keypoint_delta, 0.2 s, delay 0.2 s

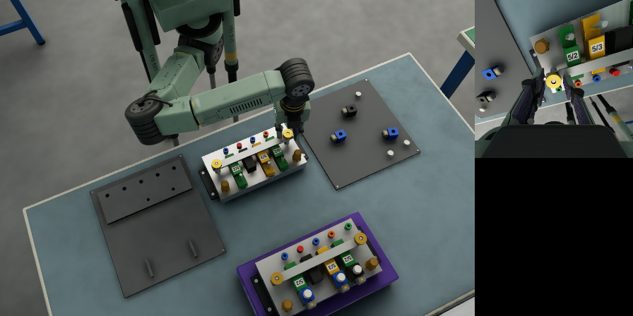R 116 1055 600, 0 100 0, -100 0 -10, 34. Base. Camera 1149, -2 90 44, 100 2 0

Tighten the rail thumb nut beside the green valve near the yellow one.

R501500499471499542526499458 B500500500
